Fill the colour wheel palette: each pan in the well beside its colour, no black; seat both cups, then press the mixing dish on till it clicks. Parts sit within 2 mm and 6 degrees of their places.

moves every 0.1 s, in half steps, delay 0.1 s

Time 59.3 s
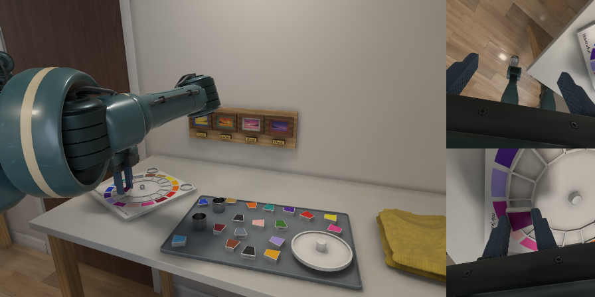C518 R422598453500600500538500593030e485523418 L345557459500600500600500504110e290509410

hold
R502512502500500498500
R502522504500502498500
R500522502
R500514500
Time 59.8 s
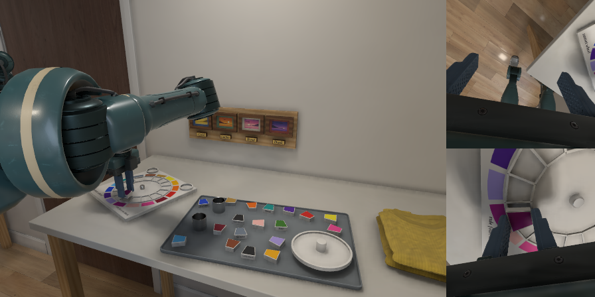C518 R422601454500600500539500592030e484524418 L345557459500600500600500504110e289509410

R500510500
R500508500
hold
hold
R502502500500500500509
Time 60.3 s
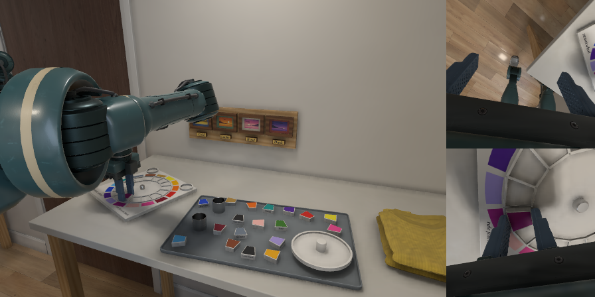C518 R422604454500600500539500592030e484525418 L345557459500600500600500504110e289509410

hold
hold
hold
R498496500
R498484500
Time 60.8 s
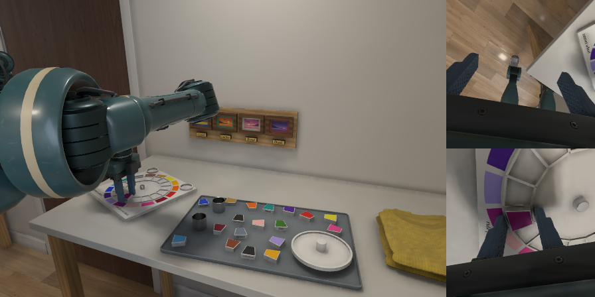C518 R422604454500600500539500592039e484525418 L345557459500600500600500504110e290509410

R502470500
R512466498
R528470495
R558478493
R586484488
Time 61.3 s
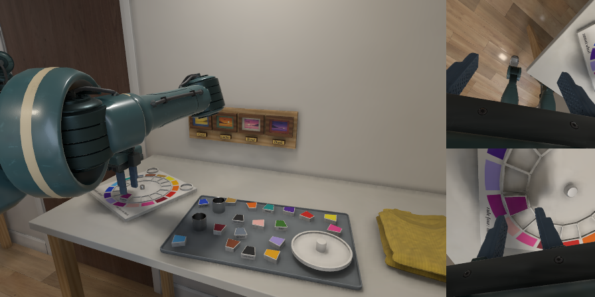C518 R426597453500600500538500592039e487522416 L345557459500600500600500504110e289509410

R608492483
R618498481500498500500e574492430
R622500481
R620500481
R622500481
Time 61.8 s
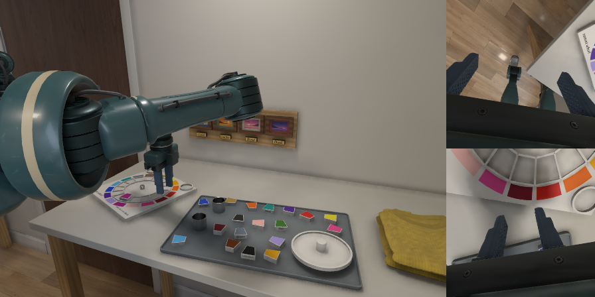C518 R457595448500600501538499593039e507521399 L345557459500600500600500504110e290510410

R622500483
R622500483
R622500483
R624500483500498498500
R622500483
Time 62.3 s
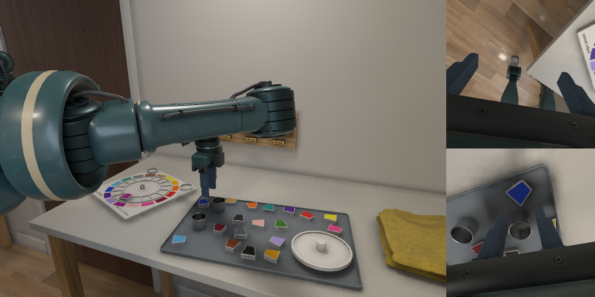C518 R490595443500600500538500593039e519523377 L345557459500600500600500504110e290510410

R622502483
R622504483
R616504483
R602504486500498500500
R574508488
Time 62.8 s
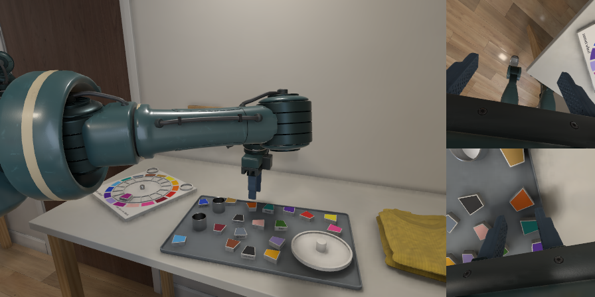C518 R523596439500600500537500593039e523525365 L345557459500600500600500504110e290510410

R546508493
R522504497
hold
hold
hold
R494520500500502498500e500496508
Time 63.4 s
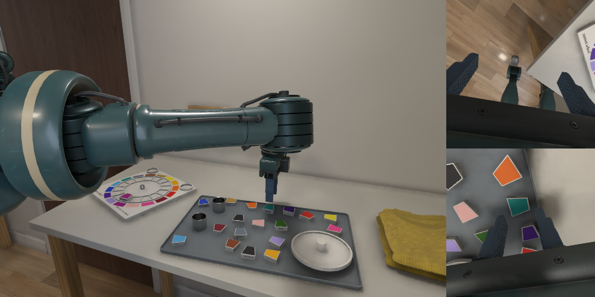C518 R532597437500600500536500593039e523526364 L345557459500600500600500504110e290510410

R492538500e500498512
R494540500e500502514
R498530500e500504510
R500518500e500502508
R500510500
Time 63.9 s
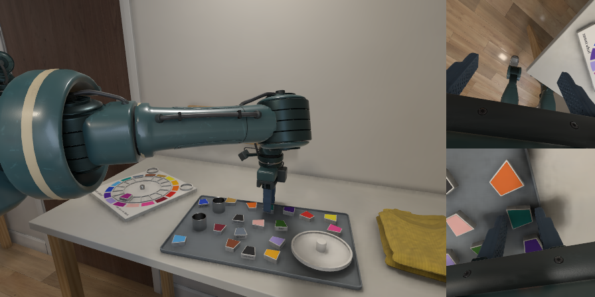C518 R530605437501600500537500593039e523526366 L345557459500600500600500504110e290510410

R500504500
hold
hold
R500500500498500500489
hold
R500500500500500500500
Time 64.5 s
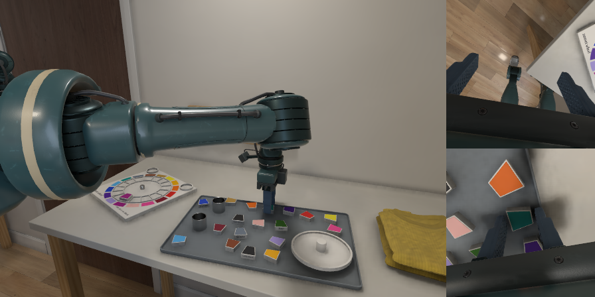C518 R530606437501600500537500593037e523526367 L345557459500600500600500504110e290510410

hold
hold
R500500500500500500497
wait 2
R498478500
R498456502
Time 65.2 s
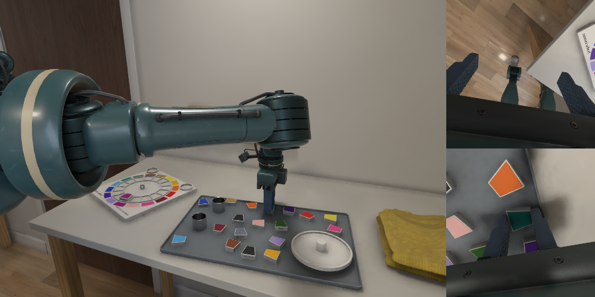C518 R530606437501600500537500593030e523526367 L345557459500600500600500504110e290510410

R490452506500506500500
R474460511500514500500
R447468523500526500500
R421478532500538500500
R403488540500548500500
